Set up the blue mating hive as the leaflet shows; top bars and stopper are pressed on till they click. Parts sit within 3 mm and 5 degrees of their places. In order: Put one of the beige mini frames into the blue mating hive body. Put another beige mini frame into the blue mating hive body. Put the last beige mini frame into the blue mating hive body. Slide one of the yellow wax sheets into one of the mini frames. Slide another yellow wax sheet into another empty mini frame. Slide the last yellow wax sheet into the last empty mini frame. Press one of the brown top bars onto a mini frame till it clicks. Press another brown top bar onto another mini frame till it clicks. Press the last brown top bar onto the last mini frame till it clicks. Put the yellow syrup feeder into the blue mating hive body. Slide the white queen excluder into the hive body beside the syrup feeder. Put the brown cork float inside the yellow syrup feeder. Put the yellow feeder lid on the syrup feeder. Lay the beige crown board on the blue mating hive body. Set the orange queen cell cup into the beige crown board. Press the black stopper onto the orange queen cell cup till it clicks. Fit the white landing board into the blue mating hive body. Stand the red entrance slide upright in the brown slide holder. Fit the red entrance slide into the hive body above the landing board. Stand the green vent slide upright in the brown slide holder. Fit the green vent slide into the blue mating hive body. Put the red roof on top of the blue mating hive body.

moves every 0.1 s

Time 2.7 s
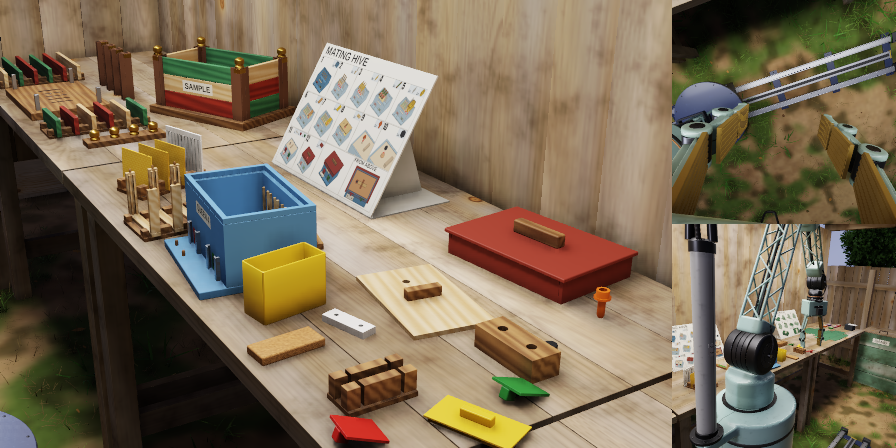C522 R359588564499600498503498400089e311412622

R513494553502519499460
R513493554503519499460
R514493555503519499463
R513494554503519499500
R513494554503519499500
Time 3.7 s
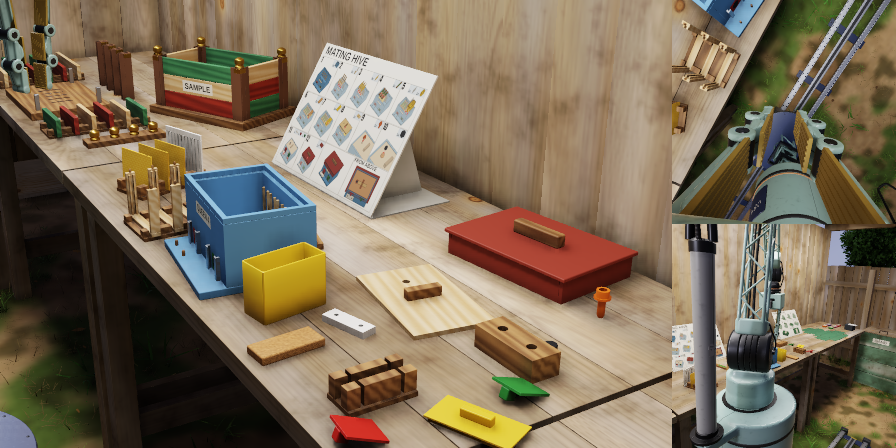C522 R372581620499600497438497422030e307405653

R512494555503519499500
R514493554504519499500
R514493554504519499500
R514494554504519499500
R514494555504519499500
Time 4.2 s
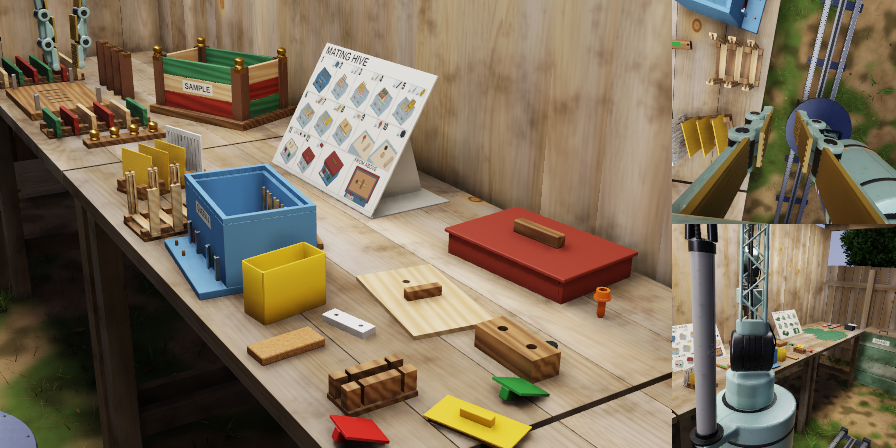C522 R379578648499600497415498448030e305403664

R514494555504519499500
R513494554504519499500
R514494555503519499500
R514494554503519499500
R514494555504519500500
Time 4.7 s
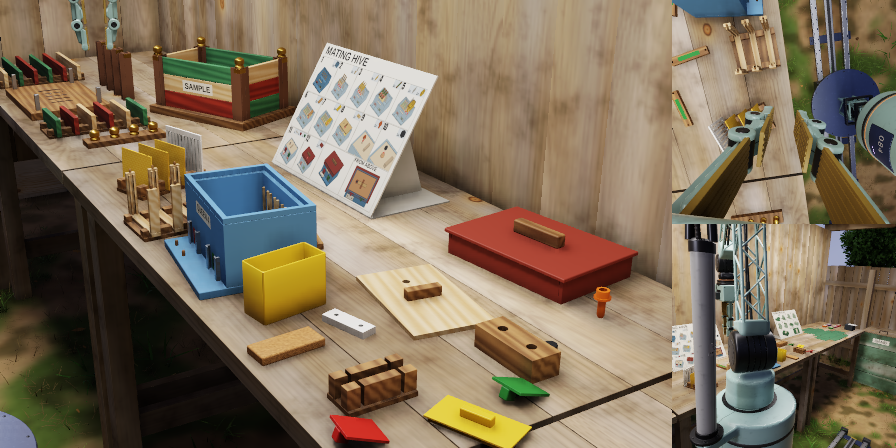C522 R386575676500600496402499480030e306404672

R513494554504519500500
R513494550504517500500
R511495543504515499500
R508497529504510499500
R504499513503504500500
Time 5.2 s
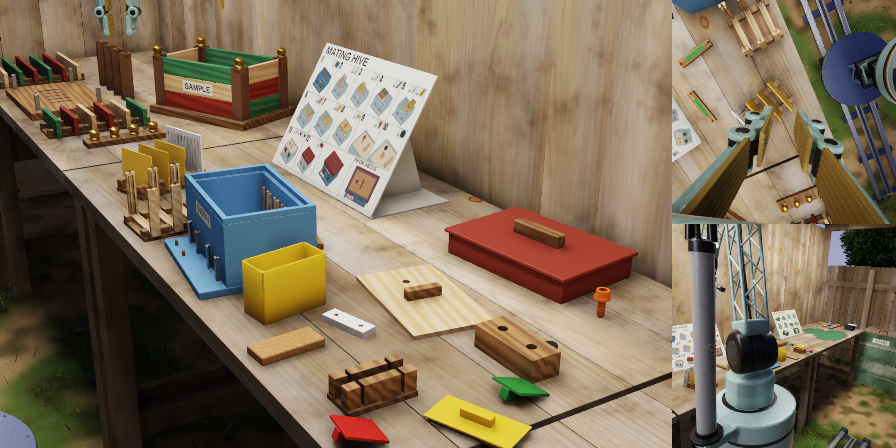C522 R391572697500600498400500506030e310405679

R501499503503501500500
R501500500
hold
B500498501
B500493505
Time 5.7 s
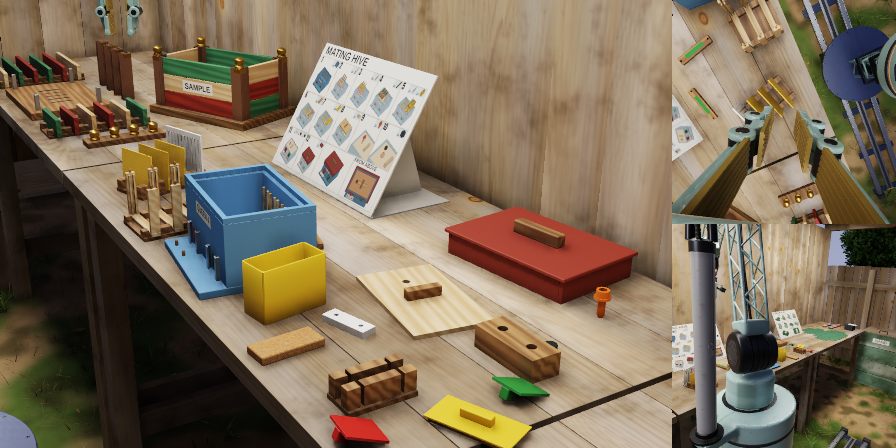C522 R392572697500600500400500506030e310405679

B500485510
B500477515
B499469519
B499462524
B498456528
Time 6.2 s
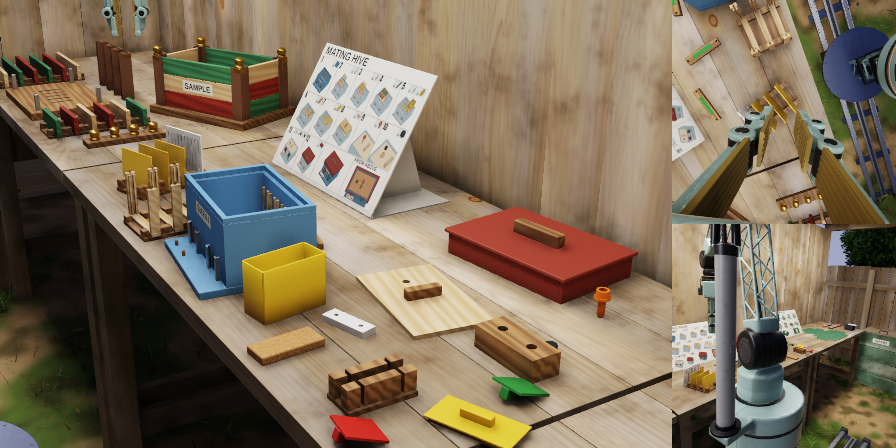C522 R397572693500600500400500499030e315405670

B497450532
B495444536
B493439539
B491435541
B489432543
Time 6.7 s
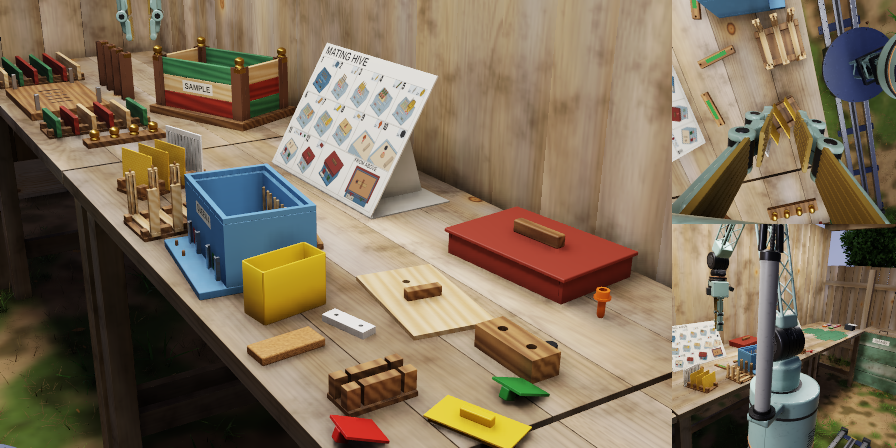C522 R406572682500600499401500485030e328405650

B486429545
B484428546
B481428547
B478429546
B477431545
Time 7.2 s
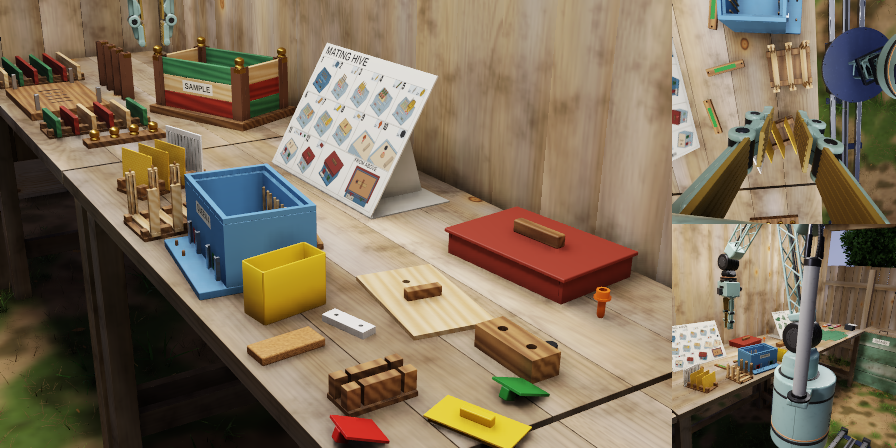C522 R413572669500600499404500471030e343405623

B476434544
B474438543
B473442540
B474447537
B475453534
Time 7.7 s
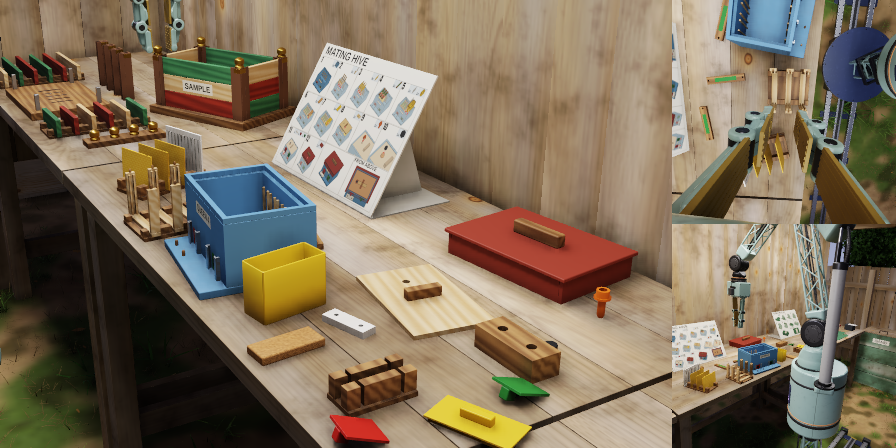C522 R419572653500600500410500455030e356405598

B477459530
B479465526
B482471522
B486478518
B490484513
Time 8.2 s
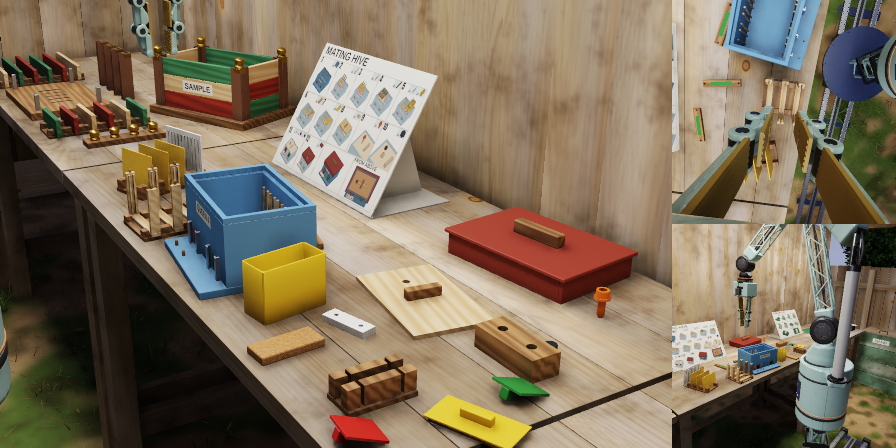C522 R420572644500600500415500448030e363405583

B494491507
hold
hold
hold
hold
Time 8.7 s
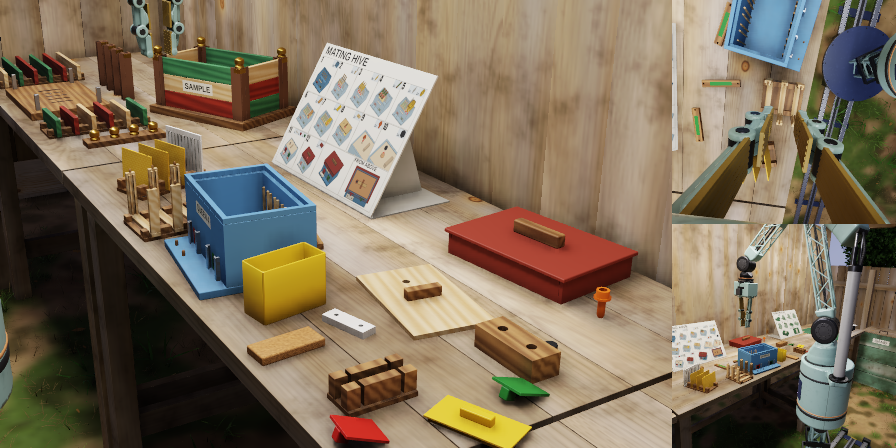C522 R420572644500600500415500447030e364405581

hold
hold
R500501500
R500504500e500504500
R500509500e500510500
R500516500e500516499
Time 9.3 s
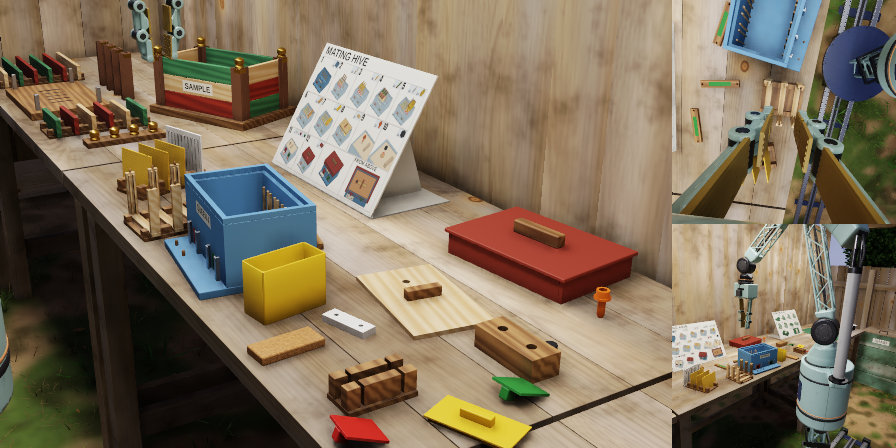C522 R420574644500600500415500447030e364406581

R500521500e500520500
R500526500e502523502
R500527500e502523502
R500525500e501523502
R500522500e500522500
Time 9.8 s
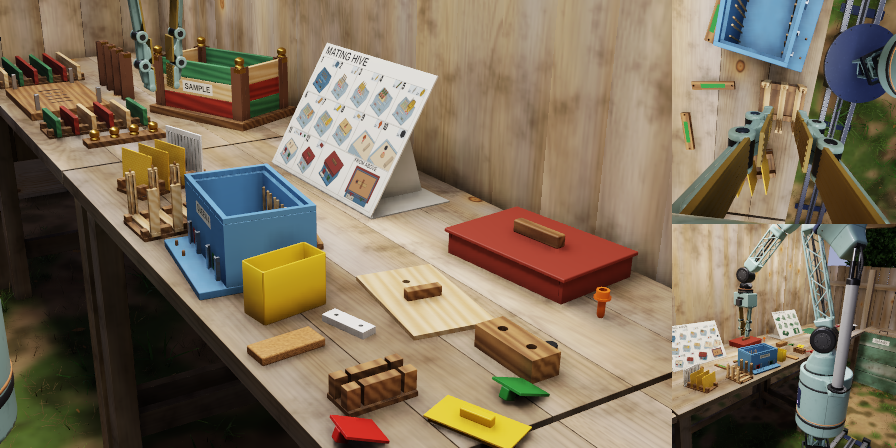C522 R420588644500600500415500447030e365418583

R500521500e499521499
R500520500e499521499
R500521500e499521499
R500521500e500522499
R500522500e500522500
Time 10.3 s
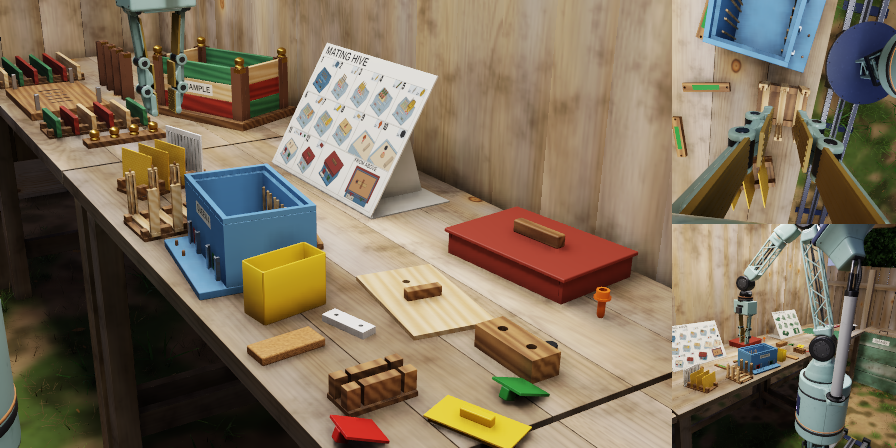C522 R420599644500600500415500447030e365429582

R500521500e500521500
R500521500e500521500
R500521500e500521500
R500520500e499521499
R500520500e499521499
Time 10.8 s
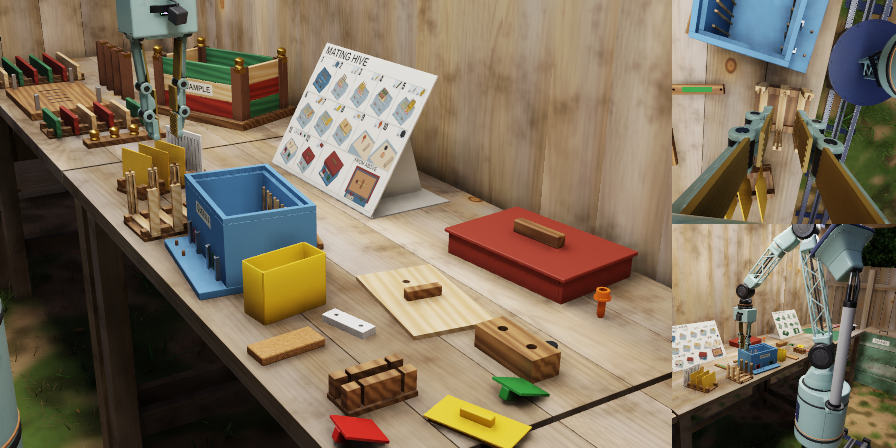C522 R420610644500600500415500447030e365440582

R500520500e499521499
R500519500e498521498
R500514500e497519496
R500507500e497511497
hold
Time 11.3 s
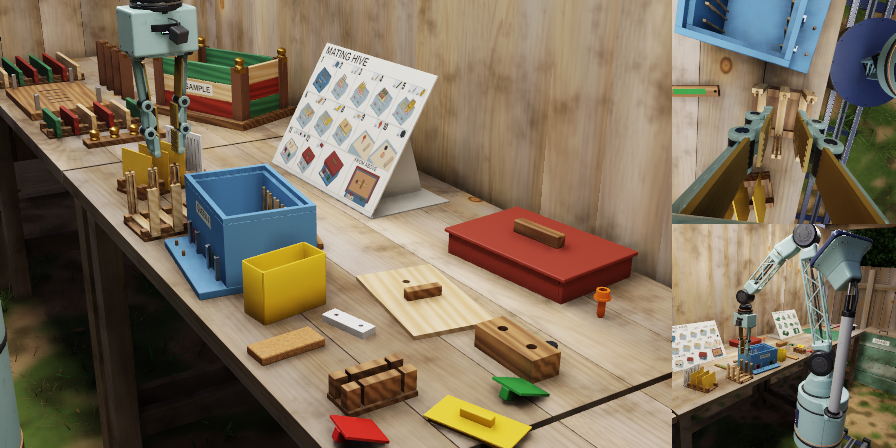C522 R420617644500600500415500447030e364450581

R500500500
hold
hold
R501502500
R503510497
R505519494
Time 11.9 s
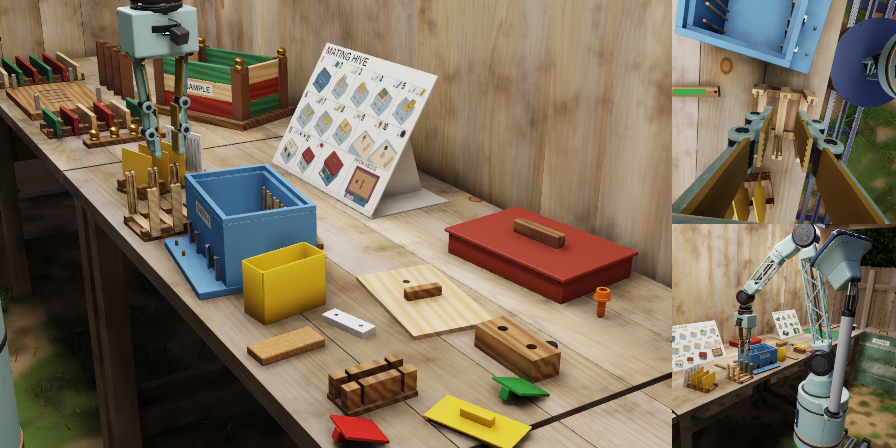C522 R420618644500600500415500447030e365450582

R505523494
R502522497
R500518499
R500515500
R500512500
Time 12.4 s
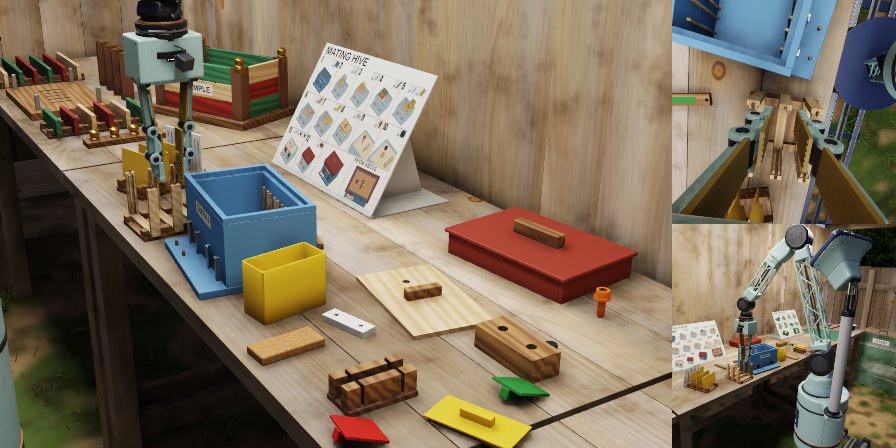C522 R422628642499600500415500448030e371452588

R500511500
R500507500
R500503500
R500501500
hold
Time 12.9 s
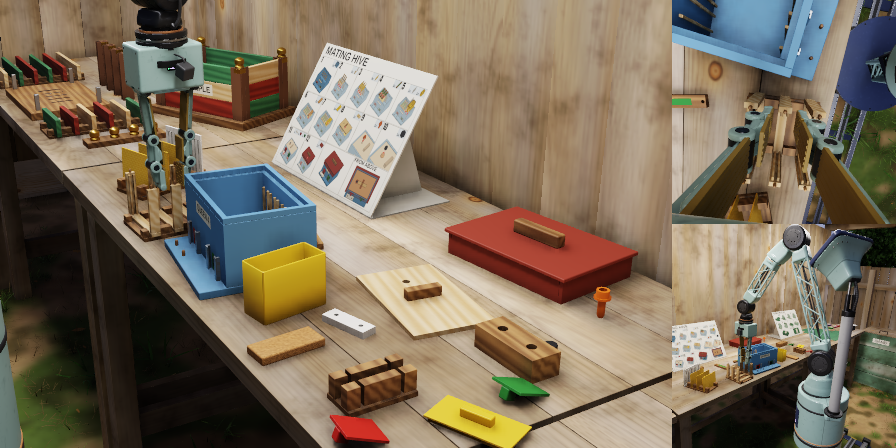C522 R422632642500600500415500447030e373453590

hold
R500500500500500500481
hold
hold
hold
hold
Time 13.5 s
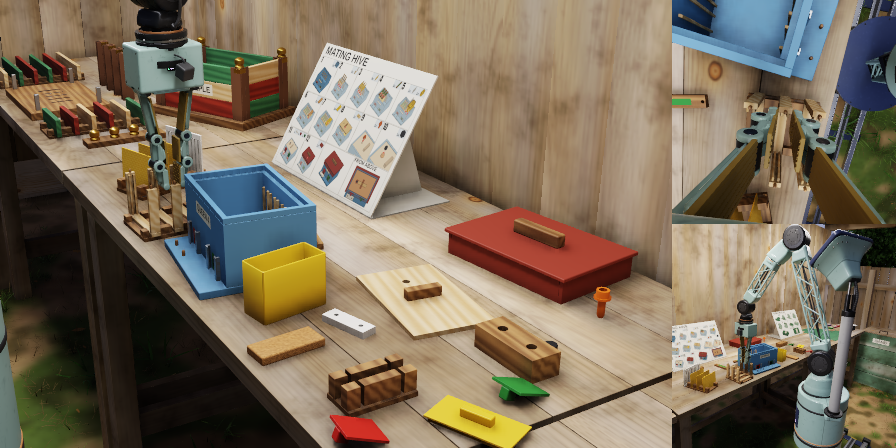C522 R422632642500600500415500447017e373453590

hold
hold
R500500500500500500493
hold
R500500500500500500504
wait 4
R500484500
R500467500
R499451499
R502449500500498500500
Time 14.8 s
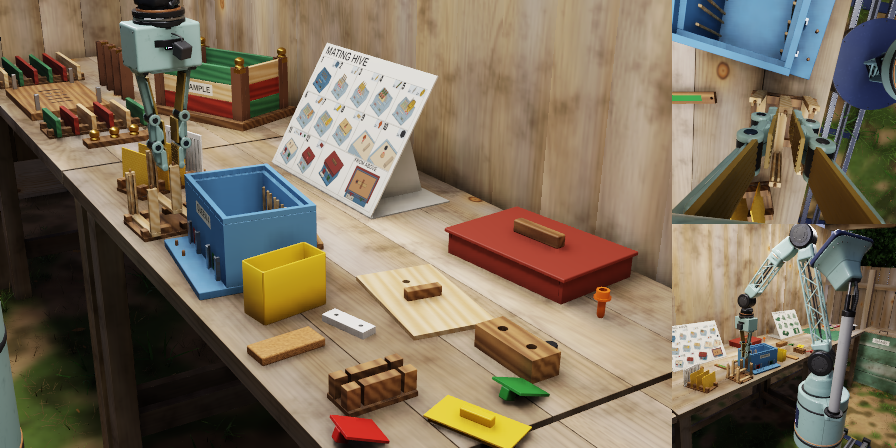C522 R422621642500600501415501447017e366450582

R507449498499493500500
R513456497499487500500
R517469496499483501500
R519481496499482501500
R520490496499481500500
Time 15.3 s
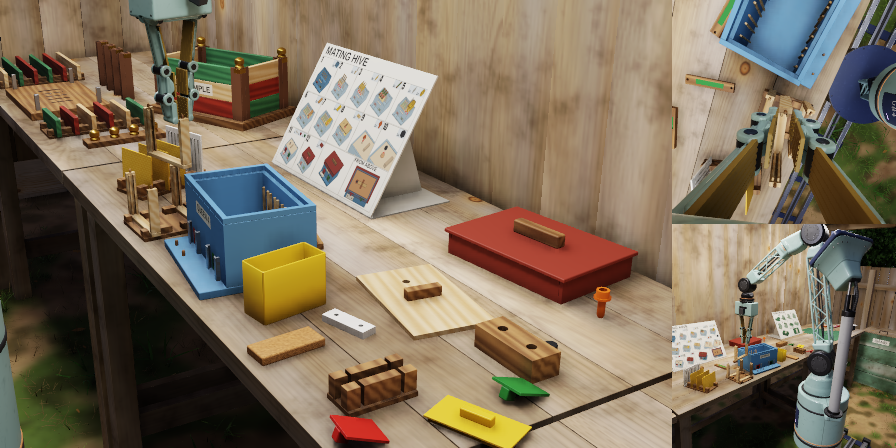C522 R427601640500600501427500432017e359448573

R520493495499480499500
R519496495500480499500
R519497495500481499500
R519498495500481499500
R519498495499481499500
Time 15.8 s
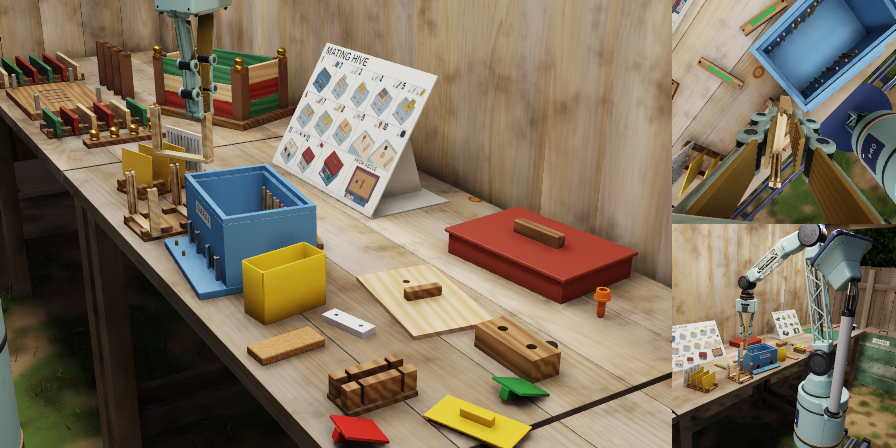C522 R438598637499600501459500409017e363448574

R519499495499481499500
R519499496500481499500
R519499495500481499500
R519498495500481499500
R519498495500481499500
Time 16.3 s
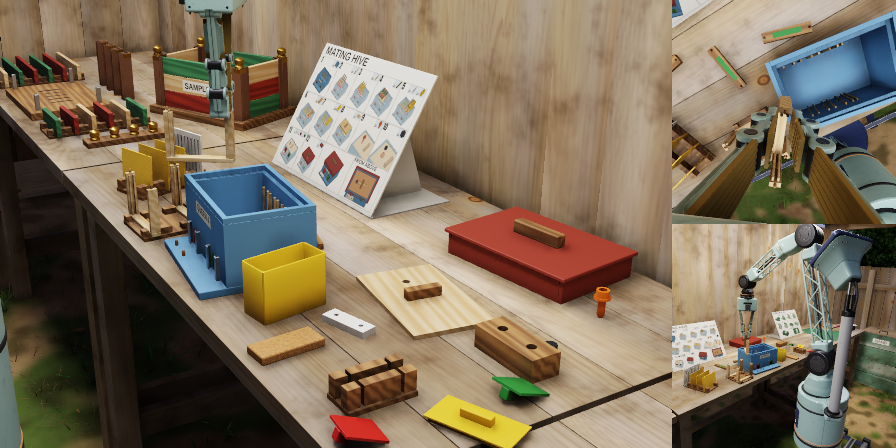C522 R448598635499600500493500400017e369450575

R519498495500481499500
R519499496499481499500
R519500496499481499500
R518500496500481499500
R516501496500483499500
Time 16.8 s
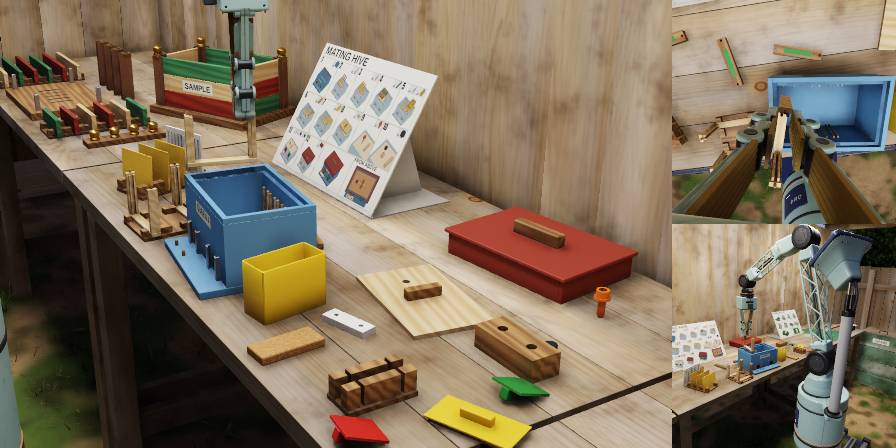C522 R458597633499600500528500404017e374451577

R511508497500488499500
R506514498499494499500
R503511499
R500504500500499500500
hold
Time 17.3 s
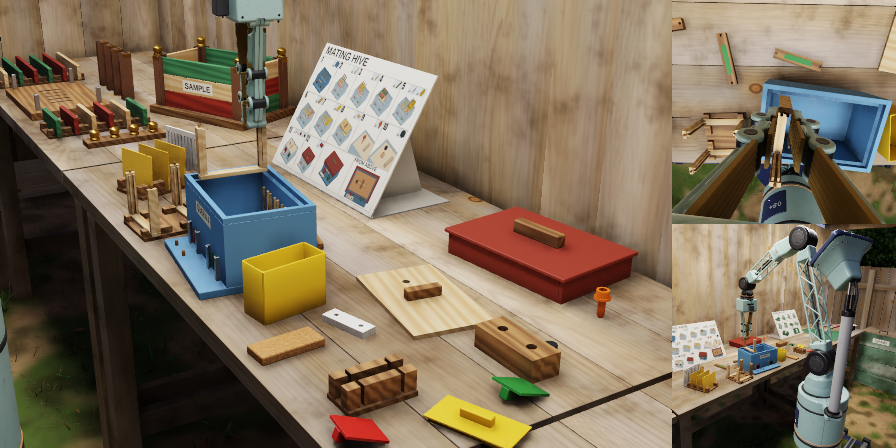C522 R461601632500600500539500408017e378452578

hold
hold
R501502501
R501504501
R500506501
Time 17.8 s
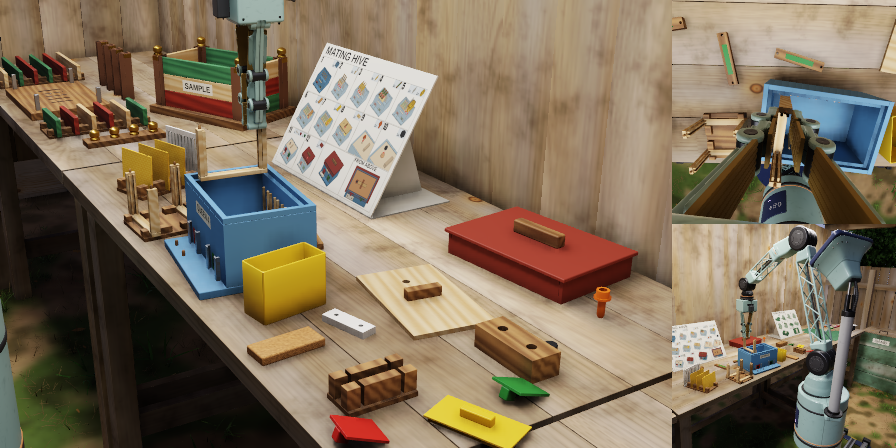C522 R462602632499600500539500408017e379452579

R500506500
R500506500500500499500
R500505500
R500505500
R500506500
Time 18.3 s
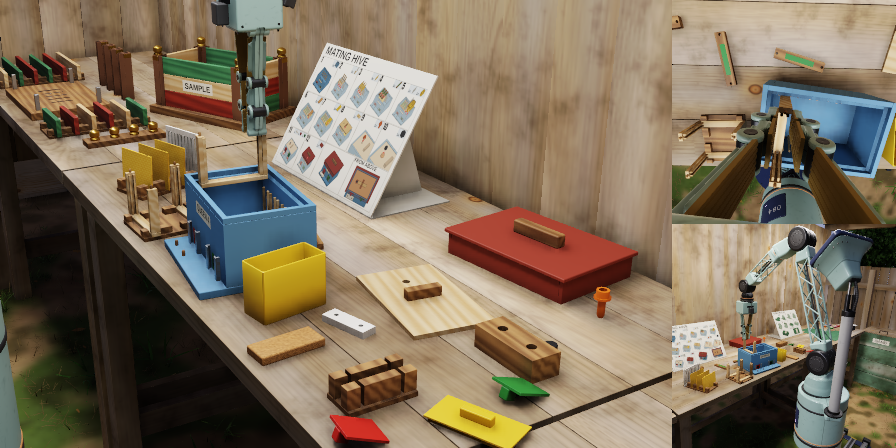C522 R462605632500600500539500408017e380453580

R500506500
R500506500
R500505500
R500506500
R500505500
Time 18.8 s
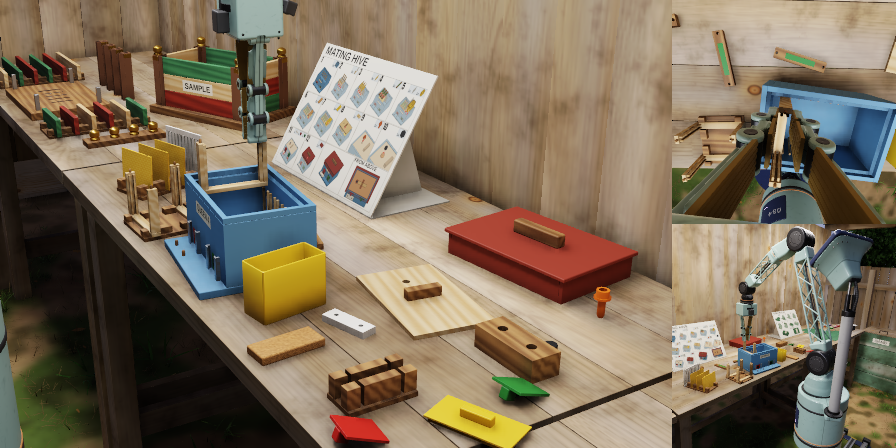C522 R462608632500600500539500408017e381453581

R500506500
R500505500
R500506500
R500506500
R500505500
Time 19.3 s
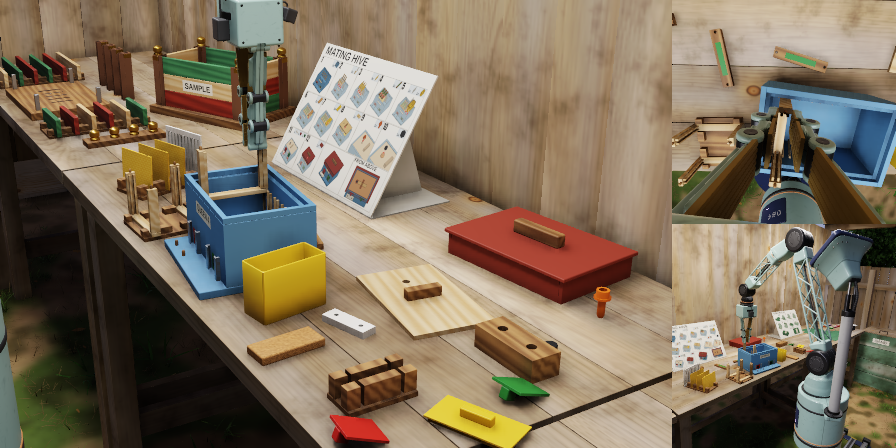C522 R462611632500600500539500408017e383454582

R500503500
hold
hold
hold
R500509500
R500518500
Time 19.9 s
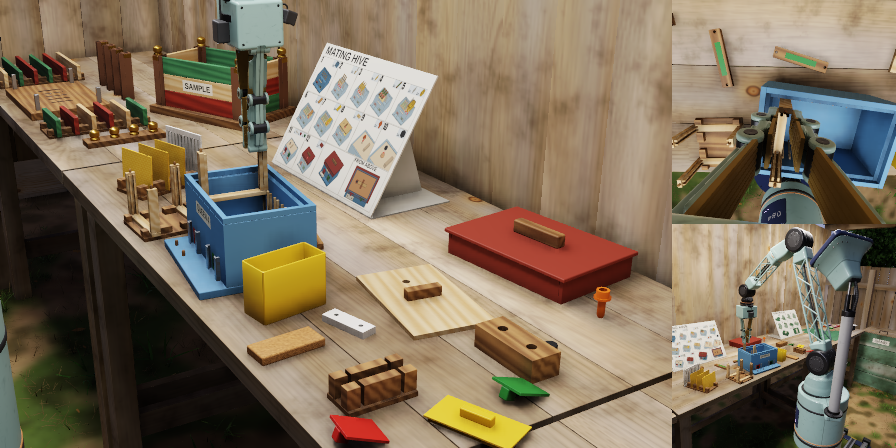C522 R461613632500600500539500408017e384454582

R500526500
R500527499
R500526500
R500522500
R499514500
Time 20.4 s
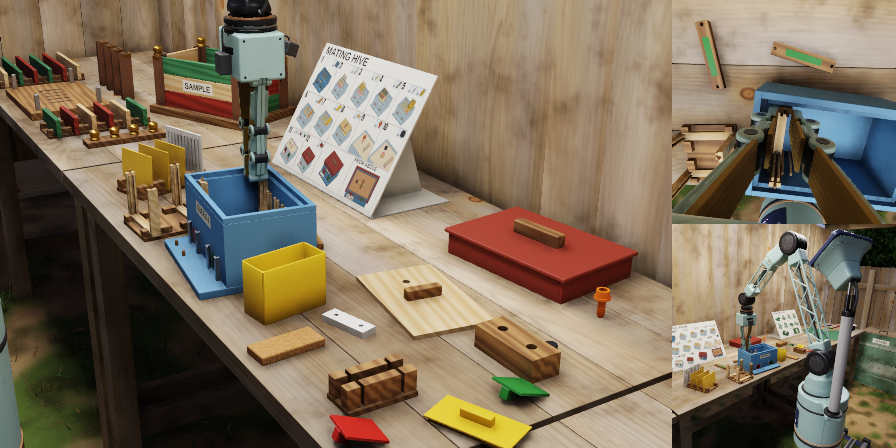C522 R462626632500600500539500408017e392458587

R500507500500500500510
R500502500500500500505
hold
hold
R500501501
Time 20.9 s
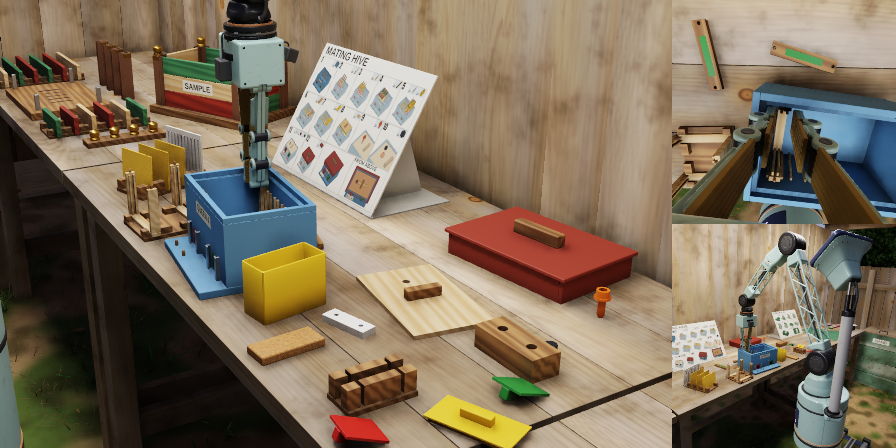C522 R462628632500600500539500408022e392458588

hold
hold
hold
R500486500
R498473501500502500508
R489472501500508500500
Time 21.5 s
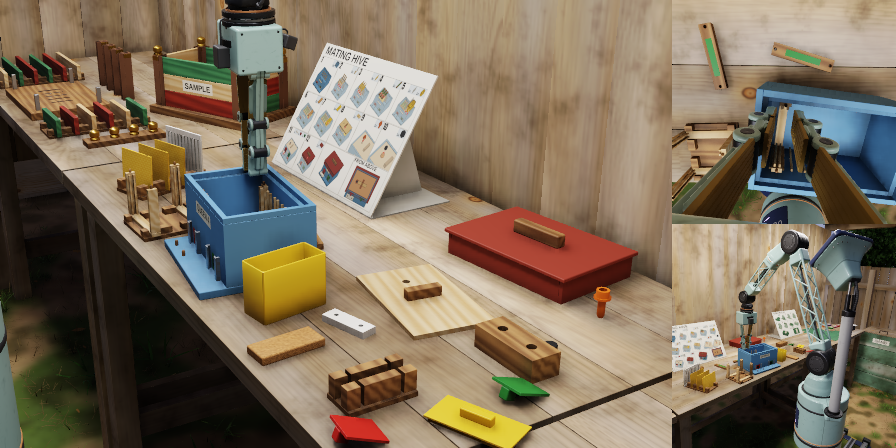C522 R461621632500600500537500407027e389457586

R483484502500515500500
R478494501499518500500
R477498501500519500500
R477501502500519501500
R478500501500519501500
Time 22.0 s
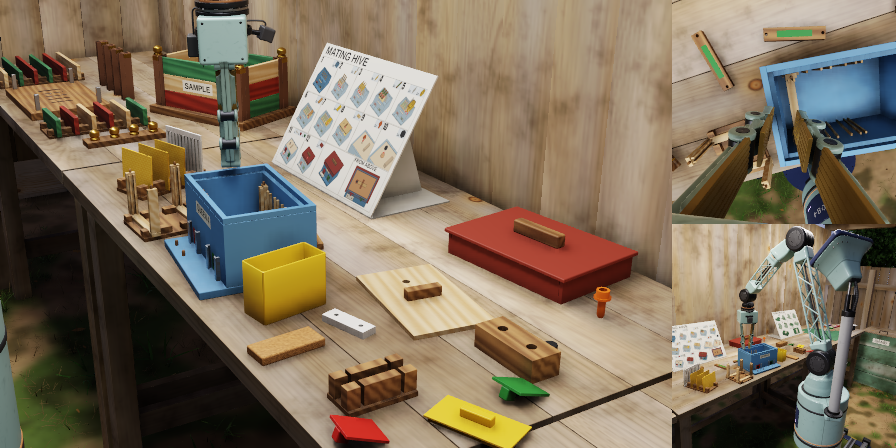C522 R450618633501600499505499400030e380453583

R478500501500518501500
R477500502500518501500
R477500502501518501500
R477500502501518501500
R478500501501518501500
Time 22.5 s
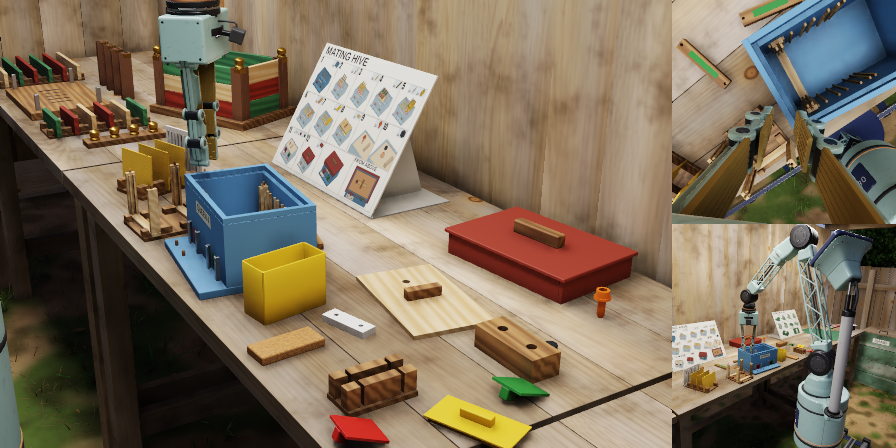C522 R438618634501600500472500404030e372451581

R478501502500519502500
R477500502500519501500
R477500502500518501500
R477500501500518501500
R478500502501518501500
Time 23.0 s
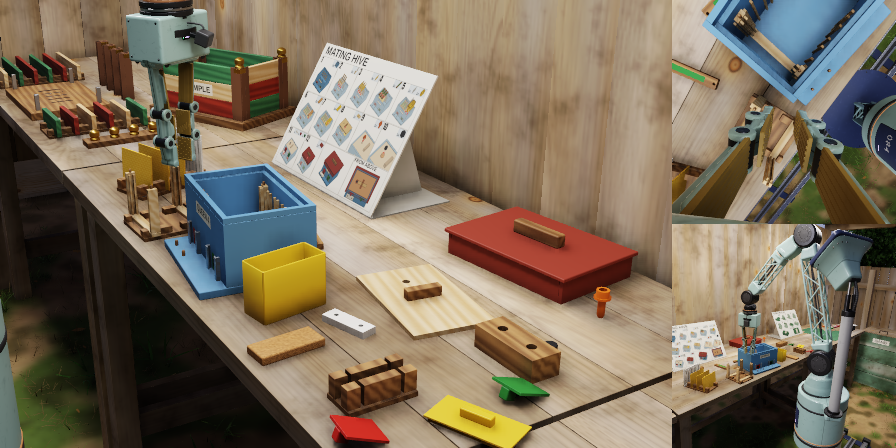C522 R427619635501600499444500417030e366450579

R478500501501518501500
R478500501501518501500
R478502502500518502500
R478505502500517502500
R484511502500514501500
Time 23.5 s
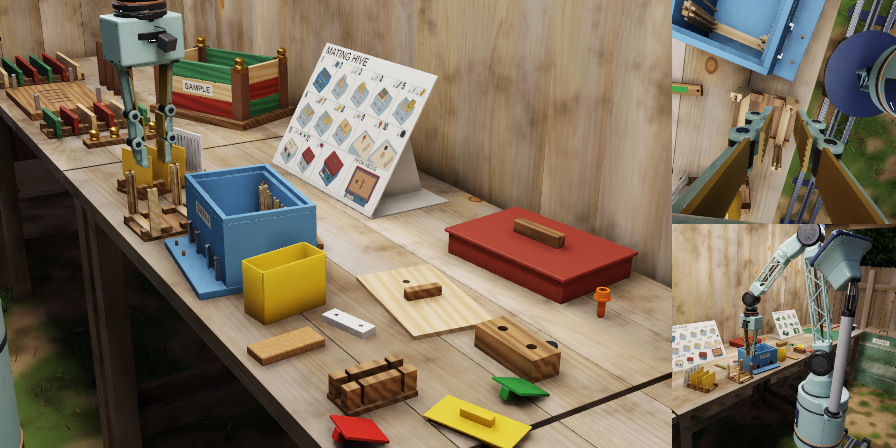C522 R415620636501600500420500440030e360448577

R489515500500510501500
R495512500
R498504500501501501500
hold
hold
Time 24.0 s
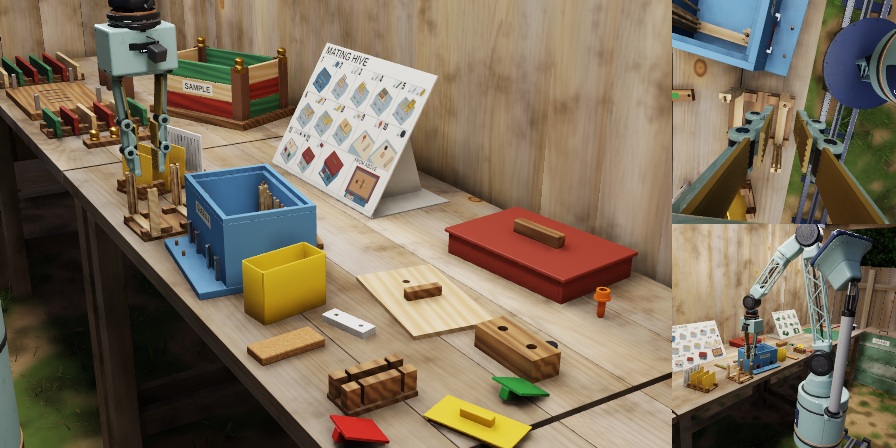C522 R412624636500600500415500447030e361449579

R500510500
R500518500
R501521501
R500516500
R500510500
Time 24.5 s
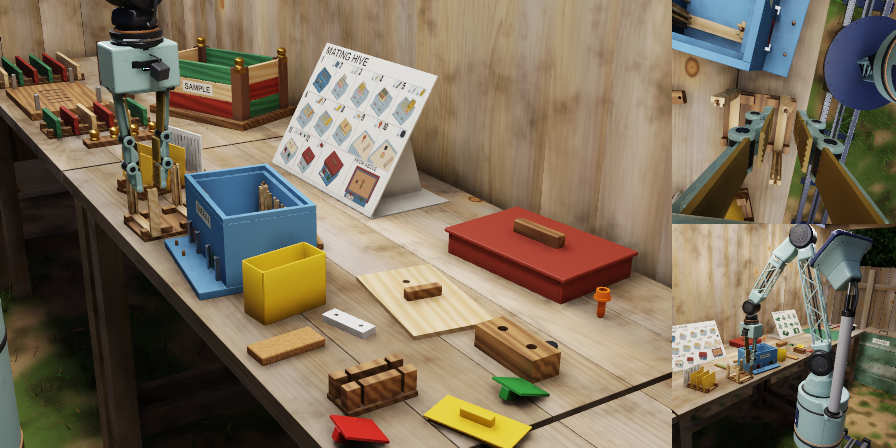C522 R412632636500600500415500447030e367451585

R500505500
hold
hold
hold
R500500500500500500481
hold
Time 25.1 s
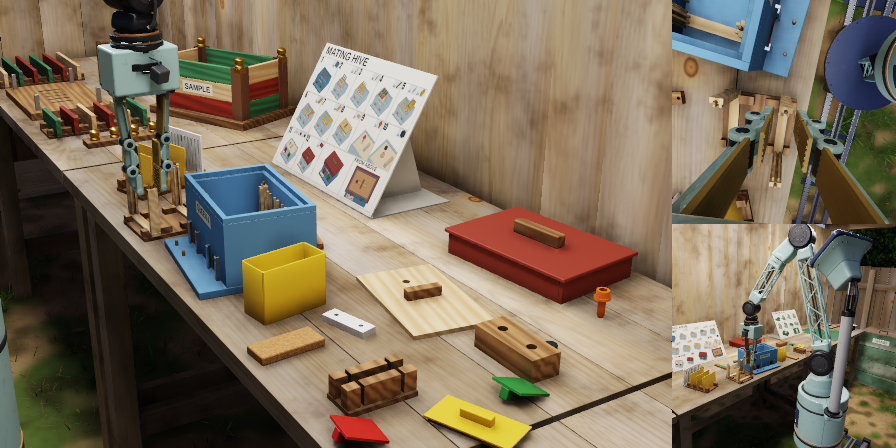C522 R412632636500600500415500447029e367451585

hold
hold
hold
R500500500500500500493
hold
R500500500500500500504
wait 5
R500485500
R500468500
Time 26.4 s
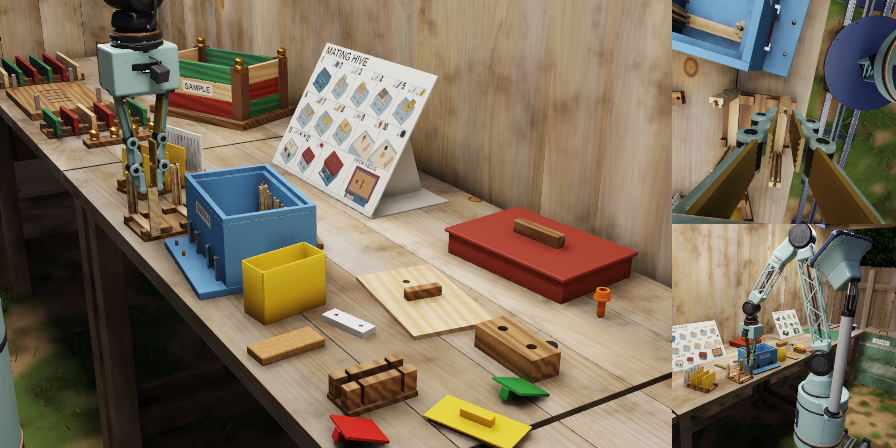C522 R413631636500600500415500447017e366451584

R499453499
R501449500
R502446499499498500500
R506448499499495500500
R514458497499490501500
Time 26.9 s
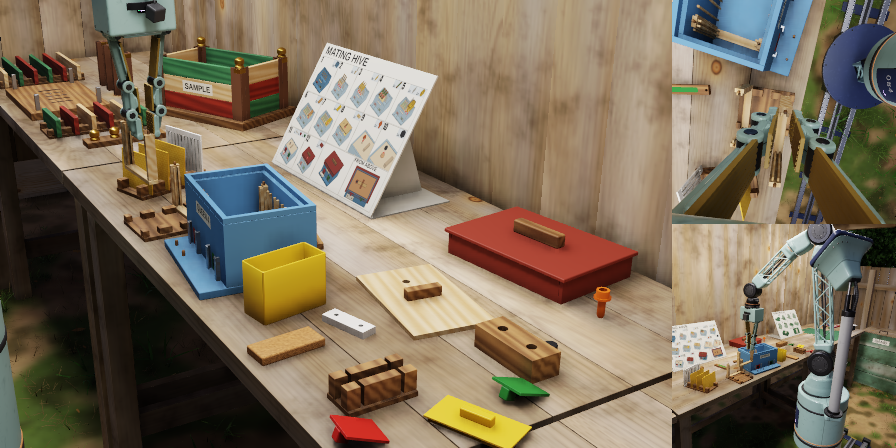C522 R413607635501600501416501446017e351446567

R521470495499485501500
R526483495499482501500
R526490494499481499500
R526497494499481499500
R524499494500481499500
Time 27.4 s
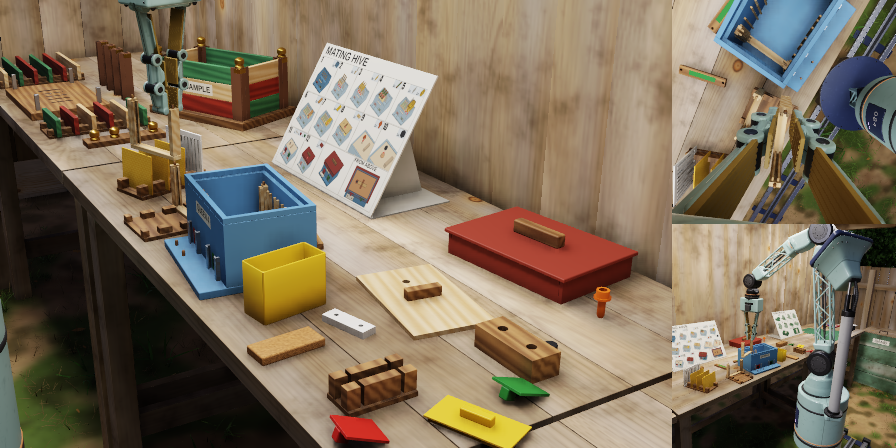C522 R424595633499600500435500424017e353446566

R525501494500481498500
R525500494499481498500
R525501494499481498500
R525502494499481499500
R524501494500482499500
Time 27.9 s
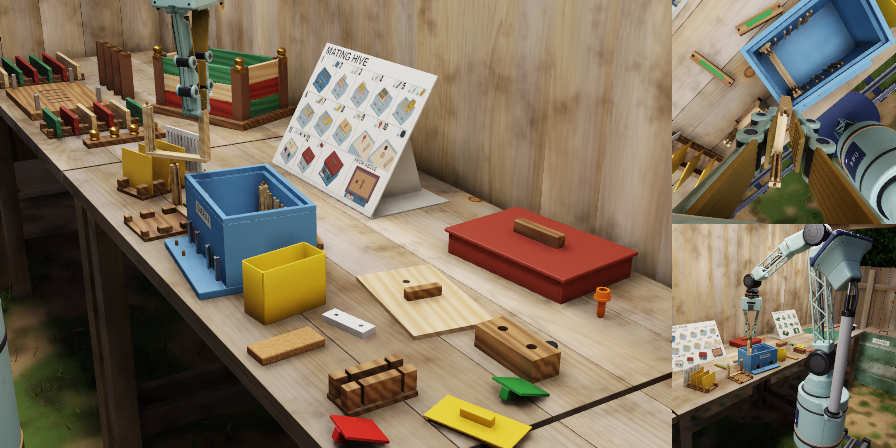C522 R437595630499600500465500406017e360447569

R524501494500482499500
R524500494500481499500
R525501494499481499500
R524501494499482499500
R525501495500482498500
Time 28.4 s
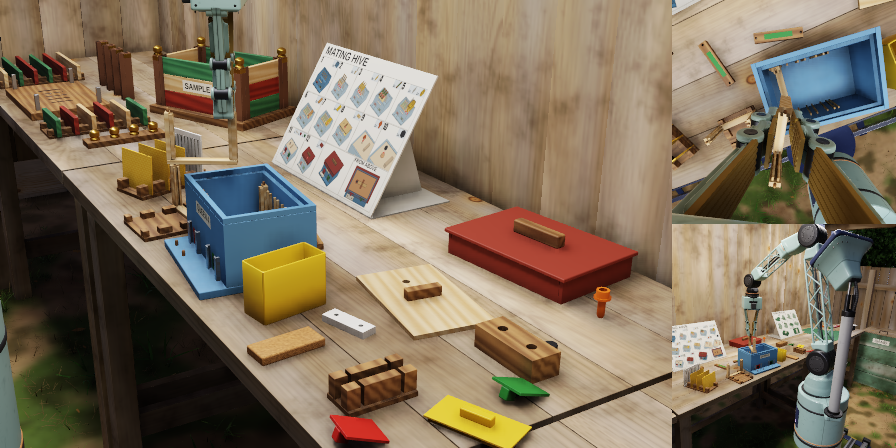C522 R451596626499600500502500400017e368449572

R524501494500481498500
R524501494500481499500
R523502495499483499500
R521504495499485499500
R514509496500489499500
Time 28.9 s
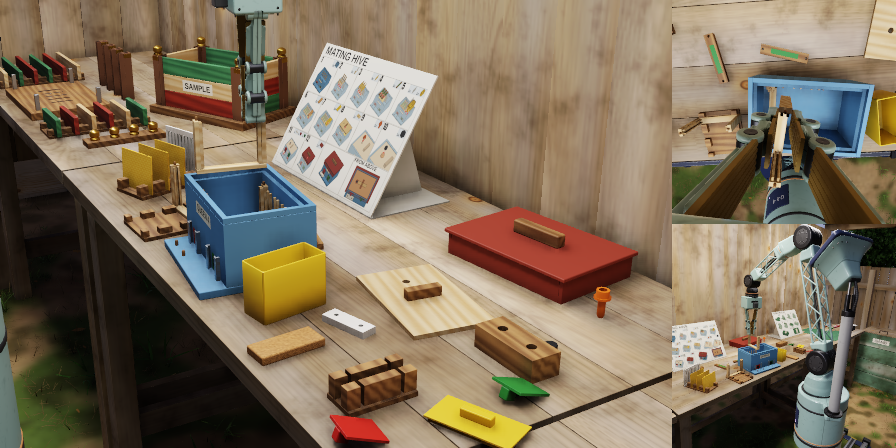C522 R463597623499600500534500406017e376451574

R507514498500494499500
R502512500
hold
hold
hold
